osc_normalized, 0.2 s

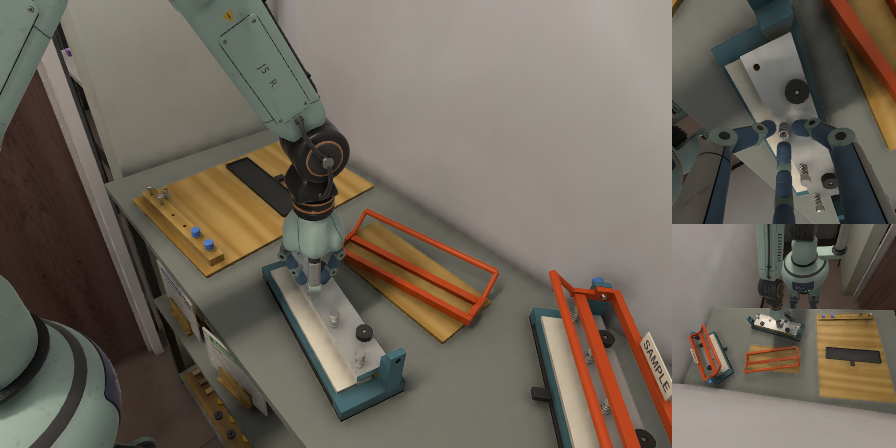R 402 -92 78, -1 1 -100, 43 -90 -1, 22, tips 0 -19 146, 17 9 146, -16 9 147. Base. Camera 97 -504 614, 50 59 -63, 77 -63 3

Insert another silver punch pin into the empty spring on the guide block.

[0.004, 0.013, 0.047, 0.000, 0.000, 0.000, 0.64, 0.000, -0.012, 0.000, 0.016, 0.009, -0.001, -0.013, 0.005, 0.000, 0.000, 0.000, 0.000]
